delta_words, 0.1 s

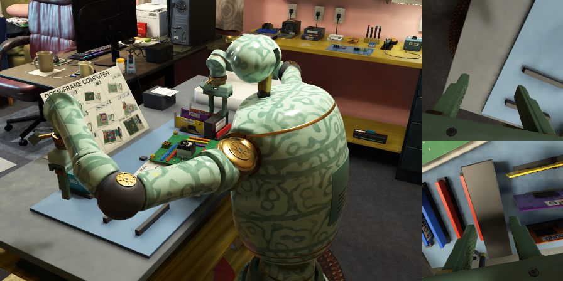R 38 667 1638, 2 100 0, -88 1 47, 45. L -333 591 933, 0 100 0, 32 0 95, 63. Base. Camera 1595, 1 44 90, 100 -2 0

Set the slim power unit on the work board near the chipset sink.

R left 5 down 14 near 9 tipleft 1 B500500500
